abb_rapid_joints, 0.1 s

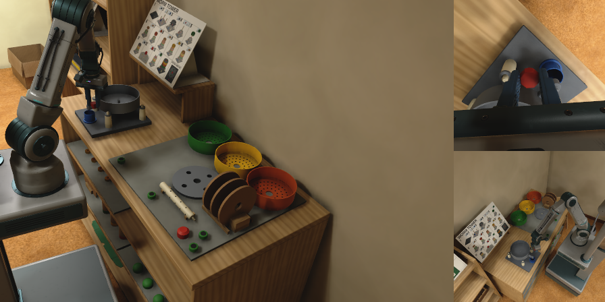R joints -23 26 39 116 -23 46 -158, 314 359 136, 0 0 -100, -80 60 0, 25. Torso joints 448. Camera 21 -1099 942, 45 69 -57, 87 -48 11
MoveAbsJ [-23.0,25.8,38.8,115.6,-22.6,46.0,-157.9], vmax, fine, tool0;
g_MoveTo 25.3;
Set_torso [448.0];

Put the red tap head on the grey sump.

MoveAbsJ [-25.9,29.2,41.3,110.7,-24.9,49.0,-162.3], vmax, fine, tool0;
g_MoveTo 13.2;
